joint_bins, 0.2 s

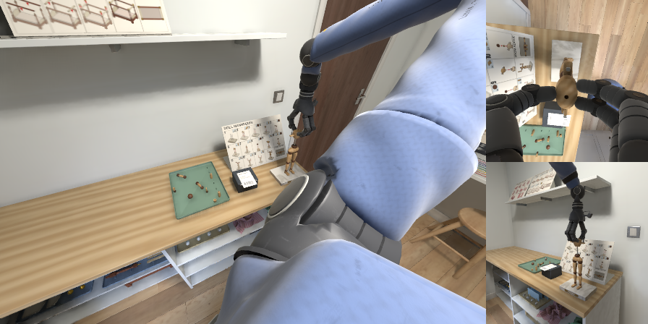R joints 27 133 -55 112 -58 28 -60, 274 -848 300, -2 2 -100, -87 50 2, 27, tips 0 -27 158, 15 23 160, -15 23 160. Torso joints 720. Base. Head -56 40. Camera 98 -80 725, 43 -63 -64, -83 -56 0

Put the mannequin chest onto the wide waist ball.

129 122 122 129 132 120 130 22 128 128 128 128 128 128 128 128 128 128 128 128 128 128 128
